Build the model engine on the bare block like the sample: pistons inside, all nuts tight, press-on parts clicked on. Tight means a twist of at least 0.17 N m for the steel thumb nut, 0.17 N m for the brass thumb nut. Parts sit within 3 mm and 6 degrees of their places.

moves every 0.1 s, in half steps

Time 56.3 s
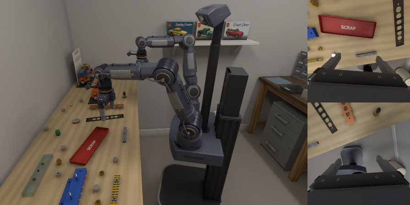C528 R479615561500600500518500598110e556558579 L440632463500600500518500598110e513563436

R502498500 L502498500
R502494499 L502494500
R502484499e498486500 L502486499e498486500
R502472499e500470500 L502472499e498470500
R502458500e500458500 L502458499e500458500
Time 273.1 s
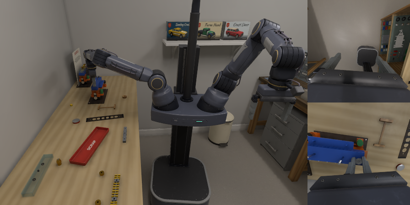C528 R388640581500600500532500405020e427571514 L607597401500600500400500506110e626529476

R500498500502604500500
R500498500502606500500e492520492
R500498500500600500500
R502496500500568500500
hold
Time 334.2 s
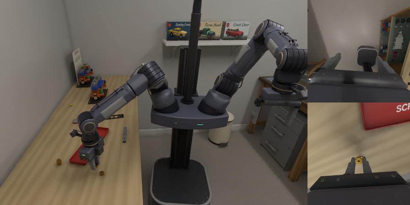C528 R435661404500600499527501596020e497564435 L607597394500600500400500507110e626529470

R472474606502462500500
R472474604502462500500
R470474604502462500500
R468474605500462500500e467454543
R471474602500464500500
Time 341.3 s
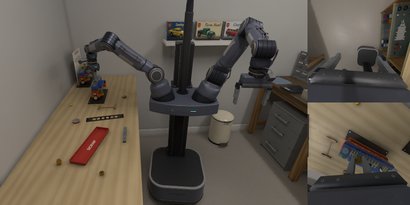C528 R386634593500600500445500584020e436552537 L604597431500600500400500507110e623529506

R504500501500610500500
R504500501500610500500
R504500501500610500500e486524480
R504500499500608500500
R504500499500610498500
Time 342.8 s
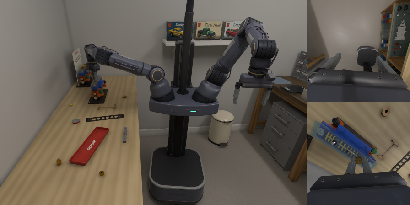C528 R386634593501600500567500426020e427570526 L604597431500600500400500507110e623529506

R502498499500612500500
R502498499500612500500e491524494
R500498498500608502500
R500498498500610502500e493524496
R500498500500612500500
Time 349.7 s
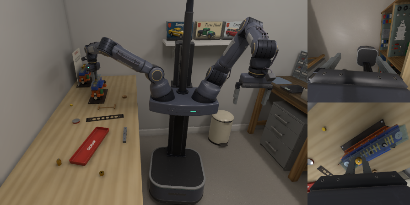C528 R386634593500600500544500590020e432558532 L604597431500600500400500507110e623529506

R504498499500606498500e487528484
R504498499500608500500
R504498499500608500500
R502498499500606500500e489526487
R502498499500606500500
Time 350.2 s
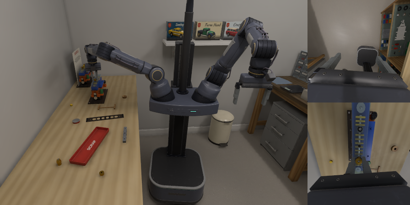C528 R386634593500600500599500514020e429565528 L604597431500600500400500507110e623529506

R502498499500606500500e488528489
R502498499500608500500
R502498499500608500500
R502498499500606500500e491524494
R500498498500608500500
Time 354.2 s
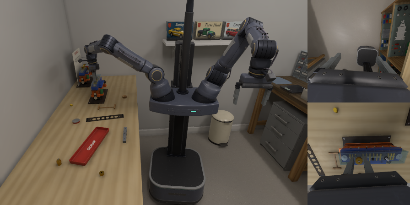C528 R386634593500600500483500599028e433555534 L604597431500600500400500507110e623529506

R504498501498392500500
R502500500498394500500
R501498502500392502500e511482515
R501498502500398502500
R501498502500434500500
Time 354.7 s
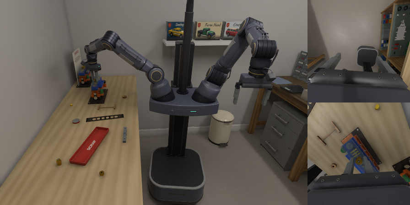C528 R386634593500600500407500537028e436550538 L604597431500600500400500507110e623529506

R502498500500474500500
hold
R502498500500500500495
hold
hold
hold
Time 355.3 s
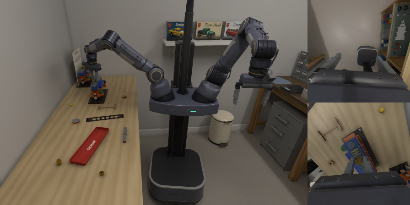C528 R386634593500600500405500532026e437550539 L604597431500600500400500507110e623529506

R503498503500502500495
hold
R503498503500500500495
hold
R503498503500506500495
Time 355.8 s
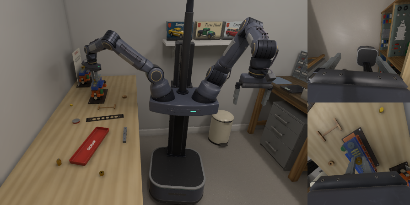C528 R386634593500600500405500532020e437550539 L604597431500600500400500507110e623529506

R503498503500542500500
R503498503500582500500
R503498503500602500500e488518481
R504498501500608500500
R504498501500610500500
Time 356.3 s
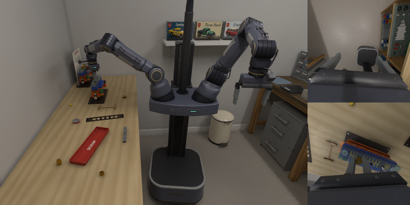C528 R386634593500600500455500590020e435553536 L603597431500600500400500507110e623529506

R506498501500606500500e486522480
R506498501500606500500
R506498501500608498500
R506498500500608498500e488526483
R504498499500608498500
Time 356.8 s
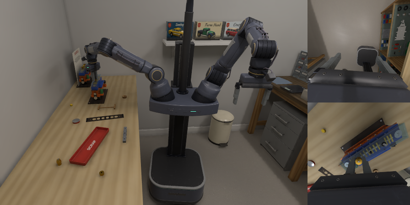C528 R386634593500600500548500588020e431559532 L604597431500600500400500507110e623529506

R504498499500608500500
R504498499500608500500e487526484
R505498497500608500500
R505498497500608500500
R503498497498606500500e491526487
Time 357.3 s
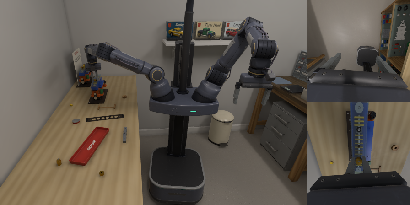C528 R386634594500600501599500511020e429564528 L604597431500600500400500507110e623529506

R503498497498608500500
R503498497498608500500
R503498497500606500500e490526491
R501498496500608500500
R501498496500606500500
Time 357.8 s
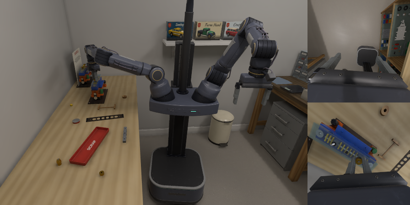C528 R387634593501600501565500424020e426571526 L604597431500600500400500507110e623529506

R500498498500606502500e493520496
R500498498500606502500
R500498498500608502500e493522494
R500498498500606502500
R500498500500604500500e493524496
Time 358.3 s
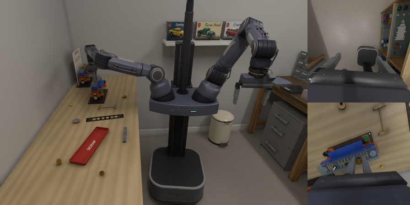C528 R387634593501600500474500403020e425576525 L604597431500600500400500507110e623529506

R500498500500600500500
R500498500500564500500
hold
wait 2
R500498500500498500510
R500498500500500500508
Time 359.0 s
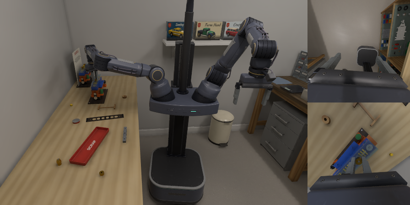C528 R387634593501600500440500420020e424579525 L604597431500600500400500507110e623529506

hold
hold
hold
hold
R503498503500476502500
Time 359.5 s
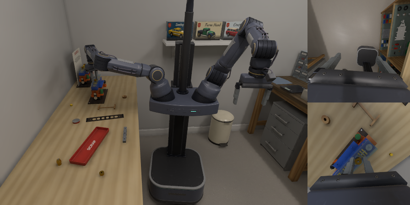C528 R386634593501600500440500420028e424579525 L604597431500600500400500507110e623529506

R503498503500434502500e502494500
R501498502500402500500
R501498502500392500500
R501498502500392500500e508478502
R503498503500392500500
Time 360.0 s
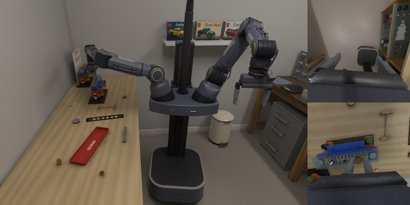C528 R386634593500600500515500401028e425575525 L604597431500600500400500507110e623529506

R502498500500392500500e505484503
R502496500498392501500
R504498501498392500500e507480506
R503498503500390500500
R501500502500392500500e507480506
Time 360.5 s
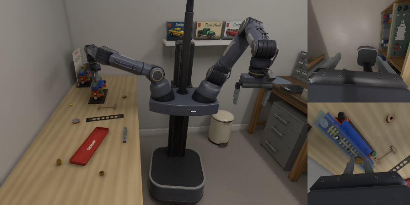C528 R386634593501600500590500457028e427569527 L604597431500600500400500507110e623529506

R501498502500392500500
R501498502500392500500e508478508
R504498501500394500500
R504498501498392500500e510478511
R501498502498392500500
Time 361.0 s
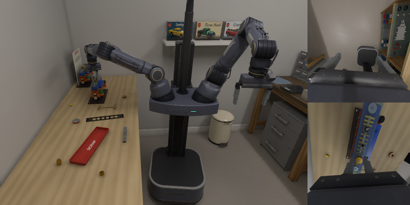C528 R387634593501600500586499552028e429563529 L604597431500600500400500507110e623529506

R501498502500392500500
R501498502500390500500e512478511
R503498503500390500500
R501498502500394500500
R502498500498392500500e511480515
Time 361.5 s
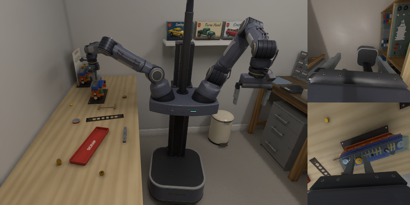C528 R386634593500600500504500600028e433557533 L604597431500600500400500507110e623529506

R501498502498392500500
R503498503500390500500
R503498503500390502500
R504498501500392500500e511482515
R502498500500394500500
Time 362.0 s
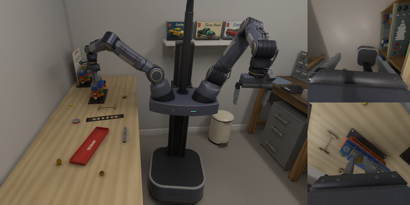C528 R387634593500600500420500560028e436551538 L604597431500600500400500507110e623529506

R500498500500390500500
R501498502500394500500e510486517
R501498502500416500500
R502498500498456500500
hold
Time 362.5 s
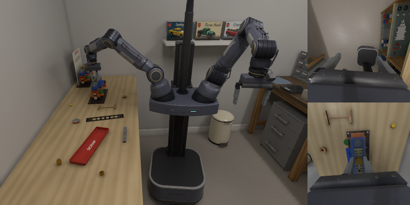C528 R386634593501600500401501486028e438548541 L604597431500600500400500507110e623529506

R503500503500500502500
R503500503500500502495
R502498500500500500500
hold
hold
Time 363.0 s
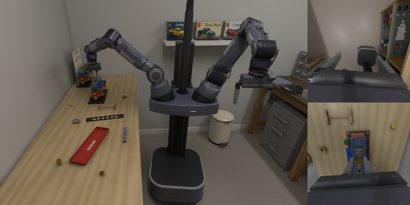C528 R386634593500600500401500485028e438548541 L604597431500600500400500507110e623529506

hold
R503498503500500500495
hold
R501498502500500500495
hold
R501498502500500500495
R501498502500524500500
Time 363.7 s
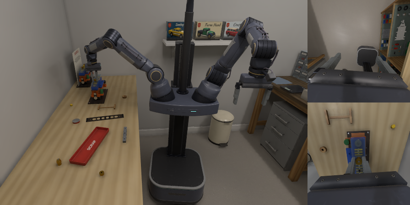C528 R386634593501600500401501485020e438548541 L604597431500600500400500507110e623529506

R501498502500568500500
R501498502500600500500e488516481
R503498503500610500500
R503498503502610500500
R503498503502610500500e489520479
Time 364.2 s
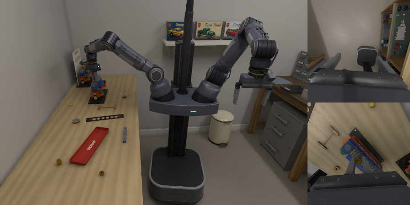C528 R386634593500600500416500554020e435551537 L603597431500600500400500507110e623529506

R504498501500612500500
R504498501500612500500
R506498501500610500500e486522480
R506498501500612500500
R506498500500612500500
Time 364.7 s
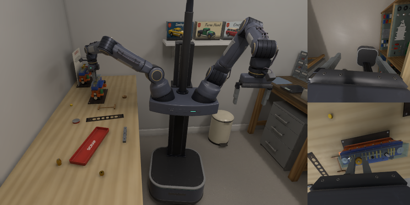C528 R386634593500600500511500599020e432557533 L603597431500600500400500507110e623529506

R506498500500612498500e488528483
R504498499500612498500
R504498499500614500500
R505498497500614500500e487526486
R505498497498610500500
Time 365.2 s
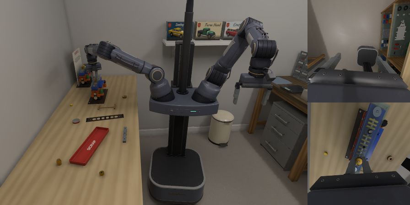C528 R386634593500600501591500542020e429564529 L604597431500600500400500507110e623529506

R503498497498610500500e488528489
R503498497498612500500
R503498497500612500500e490526491
R502498499500612500500
R502498500500590500500e491522494
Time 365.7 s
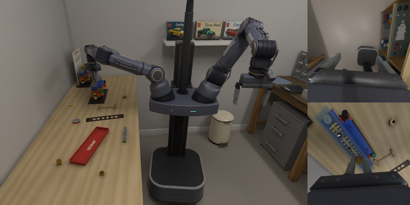C528 R386634593500600501585500448021e427570526 L604597431500600500400500507110e623529506

R503498503500548500500
hold
hold
hold
R504498501498542500500
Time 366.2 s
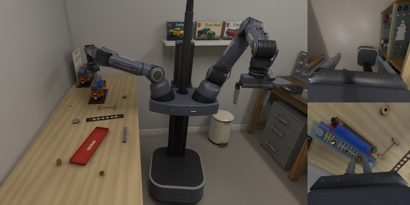C528 R386634593500600501572500431020e426572526 L604597431500600500400500507110e623529506

R504498501500578500500
R504498501500562500500e495514497
R504500501500526500500
hold
hold
